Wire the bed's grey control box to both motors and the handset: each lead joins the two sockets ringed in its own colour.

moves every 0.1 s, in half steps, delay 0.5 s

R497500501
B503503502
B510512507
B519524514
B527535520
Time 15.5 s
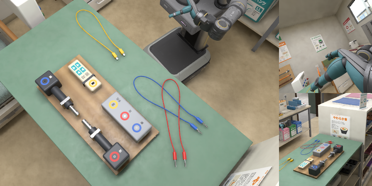C567 R538683428401514510505469595081t513490603i518589604m503590605e622708464

B533543525
B536547527
B536547527
B533542524
B527534520
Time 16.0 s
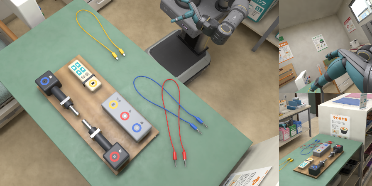C567 R540683418401514507502470595081t513490603i518589604m503590605e623708458

B519524514
B509512507
hold
hold
hold
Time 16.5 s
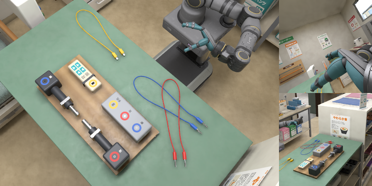C567 R550684385401514498494469595081t513490603i518589604m503590605e629708433

R499500497
hold
hold
hold
Ri499500500m500489500
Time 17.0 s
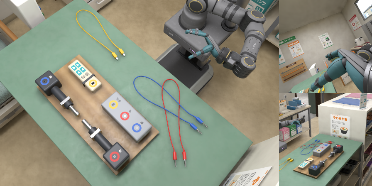C567 R552683379401514496492470595081t513490603i518589604m503590605e631708426

Ri497500500m500467492
Ri496500500m501453473
Ri496500500m502461461
Rm502481467
hold
Rm500499494
hold
R497492501t500504501i500491501
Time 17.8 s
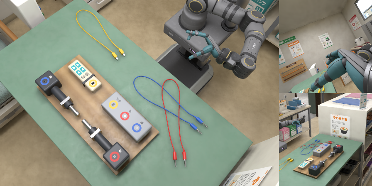C567 R552683379401514496492470595070t513490603i515589604m503556596e631708426

R495470502t500510501i500486501
R489450504502500496500t500512501i500485501
R481442507507498490500t500513500i500487500
R474448508514496480500t500512500i500487500
R471460510518494471500t500512500i500489500
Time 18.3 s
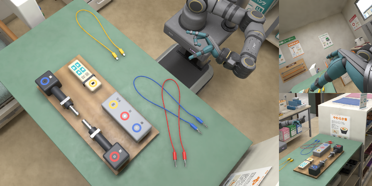C567 R552683379401514496492470595061t513489603i513589604m505537563e631708426

R468472511521494466500t500512500i500495500
R468482511520492463500t500501500i500498500
R466488510521492461500t500509499i501489498m500500498
R466492510519492460500t500501500i500499500m500500499
R463496511517492459500i500499500
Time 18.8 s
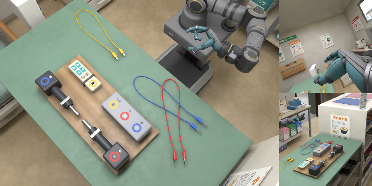C567 R550674380402520496489466594034t513506605i513567605m505537563e630701426

R461502512516492459500t500501500i499504501m500500501
R458506513516492459500
R458508513514492458500
R456510512511490459500
R455514514509490458500
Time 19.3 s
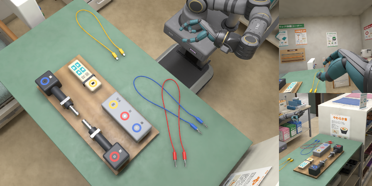C567 R543671382412548496473457586017t513517604i513557605m505536561e627688428

R453518515507490457500
R450522516506490456500
R447526517501490456500
R444530520498488457500
R441534521497486456500
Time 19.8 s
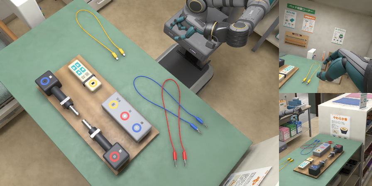C567 R535673385432574498454460579018t513518604i513560606m505536562e621675429

R439538521494484457500
R436542522490482460500
R435548524486480464500
R434552526483478467500e437456543
R433556528478474472500
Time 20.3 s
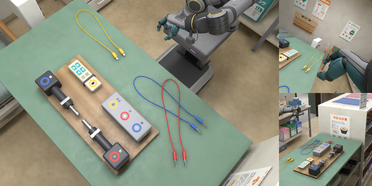C567 R524680389464593496435478573018t513518604i513561606m505536562e607661432

R434556526476470477500
R435558524473468483500
R438558523472468489500
R442556523472466493500
R445554522472464498500
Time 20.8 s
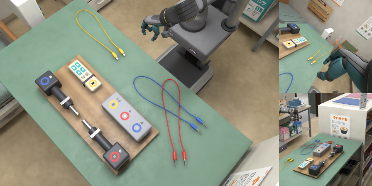C567 R513689393492599486423503564018t513518604i513561606m505536562e596653437

R448552520473464500500
R450552520474464503500
R453550519475464506500
R456548519476464508500
R457546515478462509500
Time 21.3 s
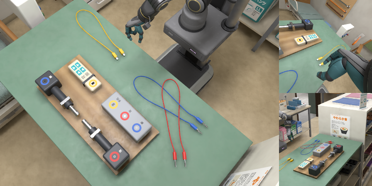C567 R499702398511594467412525541018t513518604i513561606m505536562e583646448

R459546516479462512500
R462546515481462513500
R464544514481462513500e420522566
R465544512482460514500
R465542512483460516500
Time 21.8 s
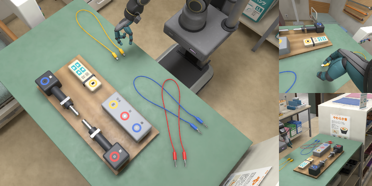C567 R489714402522586454404528508018t513518604i513561606m505536562e572645457

R468542511484462519500
R471540508487462518500
R474538508488466516500
R479536507491472514500
R481536507495482511500
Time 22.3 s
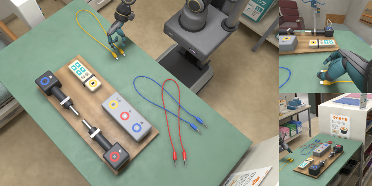C567 R481724405529581449405519475018t513518604i513561606m505536562e554648470

R485534504497490505500
R490528502
R495518502
hold
hold
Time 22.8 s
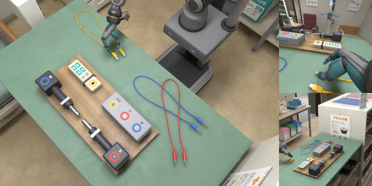C567 R474734407533579449415502447018t513518604i513561606m505536562e537663486

hold
R501500498
R501504498
R502510496502498501500
R501512498
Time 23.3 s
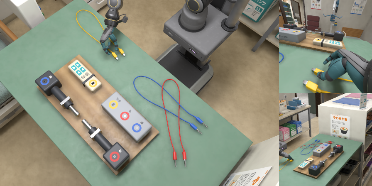C567 R473739408534580450417500445018t513518604i513561606m505536562e534666487

R501512498
R501512498
R501514498
R501514498
R501512498501498503500
R501512498
R501512498
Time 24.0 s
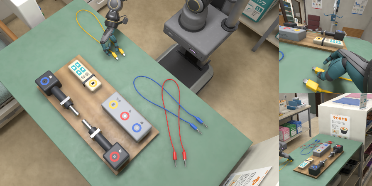C567 R473740407534580451417500444018t513518604i513561606m505536562e533667487

R501514498
R501512498
R500512500
R500512500
R500500500t499500500
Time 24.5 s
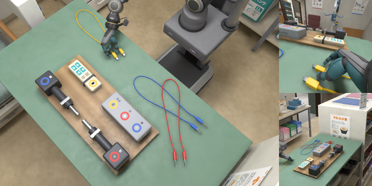C567 R473743407533581451418500443018t513518604i513561606m505536562e532669488

hold
hold
hold
Rt499499500
hold
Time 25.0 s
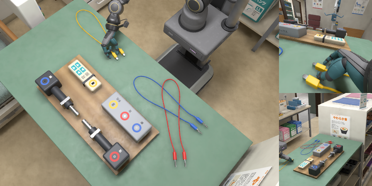C567 R473746407533581451418499443018t514518604i513561606m505536562e531670488

Rt499503500i500496499
Rt499504500i500494500
hold
Rt500504500i500496500
Rt499504500i500494500
Rt499504500
Rt499504500i500494500
Rt500504500i501494500
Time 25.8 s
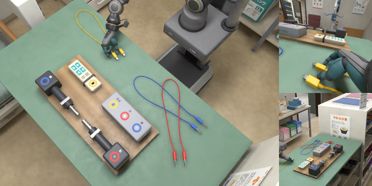C567 R473745407533581451418500443015t513520604i513558605m505536562e531670488

Rt500505500i501494500
Rt500504499i501495498
Rt500511496i502488495m500500498
Rt501518493i503482491m500500497
Rt501514495i502488495
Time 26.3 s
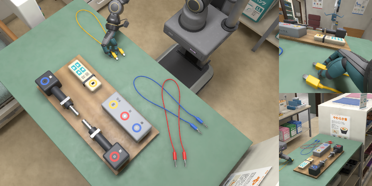C567 R473745407533581451418500443006t513525605i513550606m505536562e531670488

Rt500508497i500493497m500500497
Rt501508498
Rm500500497
hold
hold
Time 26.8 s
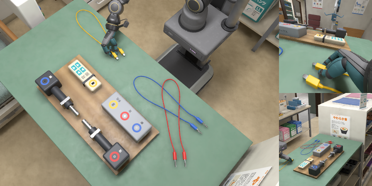C567 R473745407533581451418500443003t513526604i515547605m505536561e531670488

Rm500500498
hold
hold
Rm500500498
hold
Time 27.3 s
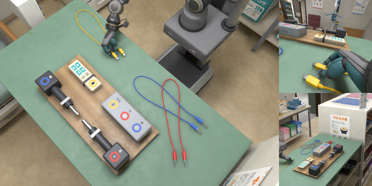C567 R473745407533581451418500443004t513526604i514548605m505537557e531670488

hold
R499482497501494503500m500501499
R498464495503488508500
R495444487506480514500
R493436481507474517500
R490430475507468521500
R488430470507464523500
R485432466506462525500
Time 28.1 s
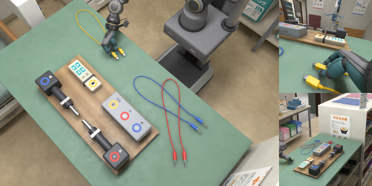C567 R473744407533581452419499442004t513526604i514548605m505537553e531670488

R485438462506462525500
R483444461505462527500
R484448459502464528500
R484452459500464529500
R484456459500464529500
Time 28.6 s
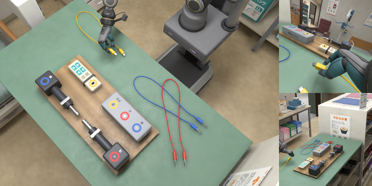C567 R471730402530588464435491425004t513526604i514548605m505538553e533666484

R482460458499464530500
R483464461497466530500
R483468461496468531500t502510497i501490497e481516466
R485472462496468531500t502512496i501489496
R486474460495470533500t502514496i502487495
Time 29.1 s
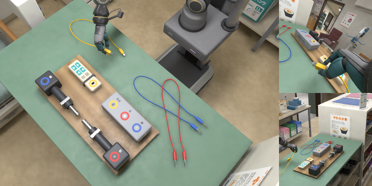C567 R468718394519594473462482409004t513526604i514548605m505538553e529667477

R485478462492470534500t502515495i503485494
R486482464492472536500t501517494i503483493
R486488464493472537500i503482492
R487492467493474537500t501517494
R487494467493474537500t501512496i502488495
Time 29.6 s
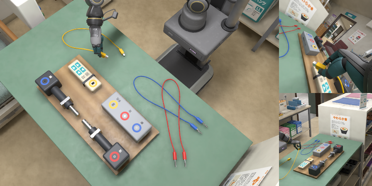C567 R463710385503597475493475403004t514527604i513548605m505538553e524672470

R488500470493474537500t500510497i501490496
R488502470493476539500t500507498i501493497
R490510471493476539500i501492497
R491514473494478539500
R490520475494478539500
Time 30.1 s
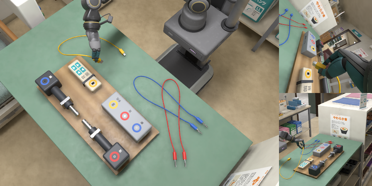C567 R460707377482593468522472407003t515527604i514548605m505538553e520676465

R491526478494478539500
R493536479494478539500
R493544481496480540500
R494550486495482538500
R496552489497484534500
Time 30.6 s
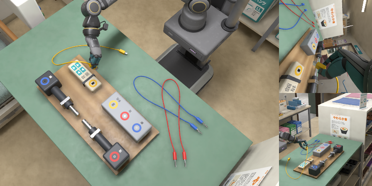C567 R456708370463583458547478414004t515526604i514548605m505538553e518681462

R498550495498488528500
R500542496499490521500
R500532500498494513500
R500520500498496508500
hold
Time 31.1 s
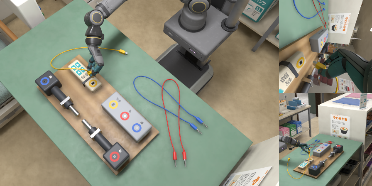C567 R454717365447567448565492424004t515526604i513548605m505538553e515686464

R500502500
R500500500t499508498
hold
hold
hold
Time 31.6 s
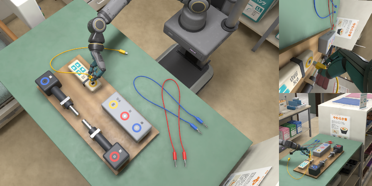C567 R454725364442559444570500428004t515526604i513548605m505538553e513692466

hold
R500500500501498503500
R501502498499496506500
R503506499498496513500
R503508499496494513500e501502512
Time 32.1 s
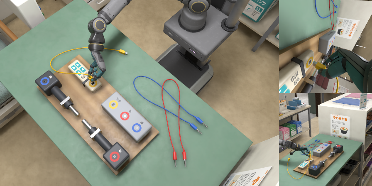C567 R454725364442559444570500428004t514526604i513548605m505538553e513692466

R503508499496494513500e500502509
R501508498497496510500e499506506
R501510498499498506500
R500510500
R500512500
R500512500
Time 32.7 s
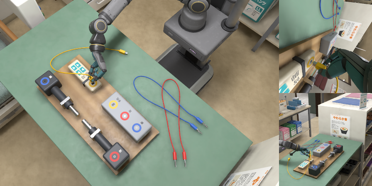C567 R454726364440554441572504430004t514526604i513548605m505538553e513693468

R500510500
hold
Rt500509497i502491497
Rt500511497i502489497
R500502500t501512496i502487495
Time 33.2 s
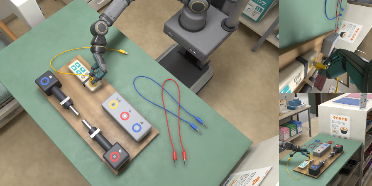C567 R454728364439551440573506431004t514526604i513548605m505538553e513694468

Rt501514496i502485494
Rt502515495i503483493
Rt502517494i504482492
Rt502520492i503479490
R497502501t502521492i504479490
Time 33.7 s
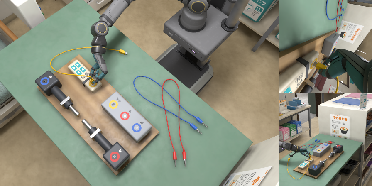C567 R454729364439551440573506431004t513527604i514549606m505538553e513695469

R497504501
R497508501
R497512501
R496516503
R496516503
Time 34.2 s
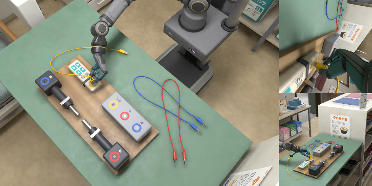C567 R454729364439551440573506431003t513527604i514548605m505538553e513695469

R496516503
R495518502
R495522502
R495524502t505520492
R496524500
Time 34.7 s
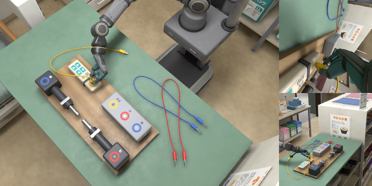C567 R454730364439551439573506431003t513528604i514548605m505538553e513695469

R494520499
R496516500
hold
hold
R496506500
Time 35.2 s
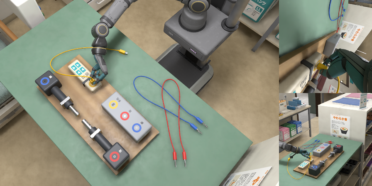C567 R454732364439551439573506431003t511528604i514549605m505538553e512697469

R496498500t507520492
R496492500
R496490500
hold
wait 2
R499498502t502515495i502483493
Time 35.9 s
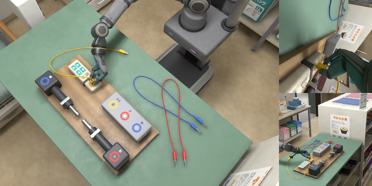C567 R454732364439551439573506432003t512528604i514549605m505538553e512697469

Rt500505498i500494498
R499500502t500499500i500501500
Rt500499500
Rt500498500i500501500
R500502500t500498500i500501500
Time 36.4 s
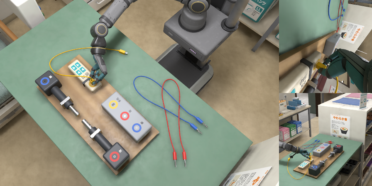C567 R454731364439551440573506432003t515528604i515549606m505538553e512696469

Rt500495500i500506499m500500501
Rt499495500i499508499m500499505
Rm500500505
Rt499498500i499503500m500500505
Ri499500500m500500505
R500496500
R503476504502502496500
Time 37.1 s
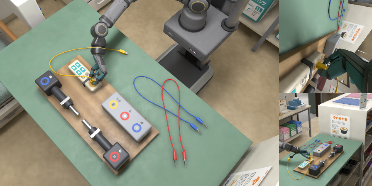C567 R454731364439551440572506431009t514524604i514553606m505538553e512696469

R507450508502504492500m500500501
R514422513503508484500m500500501
R518402518507510477500
R522388524508514470500
R523386527510518465500
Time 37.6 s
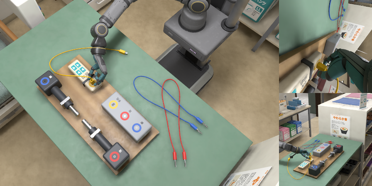C567 R454731364439551440573506431015t513520604i513559605m505537561e512696469

R524396529510520460500
R522412528511520459500e533440483
R521428530510520460500e528452483
R519440529512520461500
R519452529512520461500
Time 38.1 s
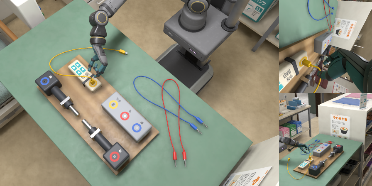C567 R457715368443561446568499427015t513520604i513559605m505537562e516685469

R517462530510522460500
R518472531510522460500
R517480533510522460500
R517488533512522461500
R516494532512522461500
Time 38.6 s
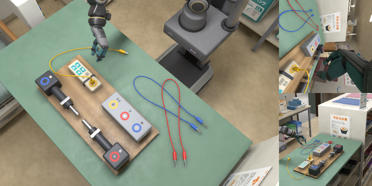C567 R462696375457581460554487417015t513520604i513559605m505537562e523672467

R516502532512522461500
R517510535510522460500
R516518536510522460500
R518526537510522460500
R518534537510522460500
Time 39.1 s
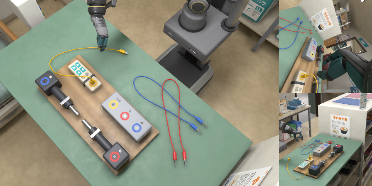C567 R467690382478594473533481408015t513520604i513559605m505537562e526668465

R518542540509524462500
R518552542509526462500
R519560544507526461500
R519574547507526461500e511498537
R520586550507524463500e510500538
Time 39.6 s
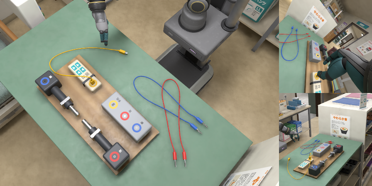C567 R472693391504598482511482402015t513520604i513559605m505537562e527667468

R520602550505524462500e505508540
R520612550502524463500
R517612544502524468500
R514600536501520474500
R508582524501516480500
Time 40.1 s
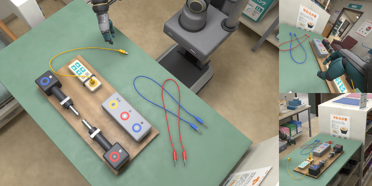C567 R477705400530594485486489402015t513520604i513559605m505537562e529667476

R505564513499510484500
R502542505500506491500
R501524503
R500510500
R500504500
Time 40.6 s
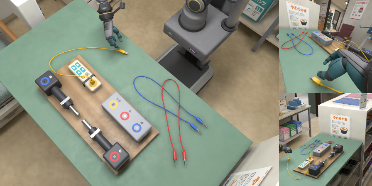C567 R482728410551584480467497406015t513520604i513559605m505537562e529670485

hold
hold
hold
R498506499
R498512499501502498500
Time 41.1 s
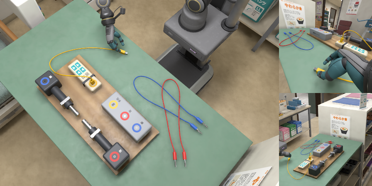C567 R483738412555580477462500408015t513520604i513559605m505537562e527675487

R498520499499504497500
R500522500499506497500
R500524500499506497500
R500524500e496506498
R498520499
R498516499500502500500
R500510500
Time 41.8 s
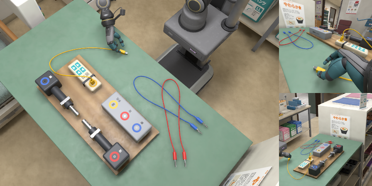C567 R483740412556580476461500408015t513520604i513559605m505537562e526676487

hold
R500502500
hold
hold
Rt499504500i500496500
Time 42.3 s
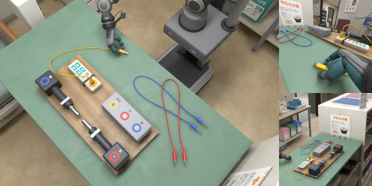C567 R483745412556579474458500409015t513520604i513559605m505537562e525678487

hold
Ri500496500
Rt500503500i500496500
Rt500503500i500496500
Ri500496500
Rt499503500i500495500
Rt499503500i500495500
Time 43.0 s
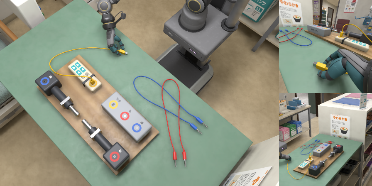C567 R483746412556579474458500409011t513523604i513556605m505537562e525678488

Rt499500500i500499500
Rt500506498i501493497m500500499
Rt501514495i502486494m500500497
Rt502516495i503485494
Rt501509497i502492497m500500497
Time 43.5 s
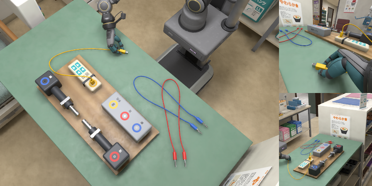C567 R483745412556579474458500409006t513526604i513551606m505537562e525678488

Rt500507498i501494498m500500497
hold
Rm500500497
hold
hold
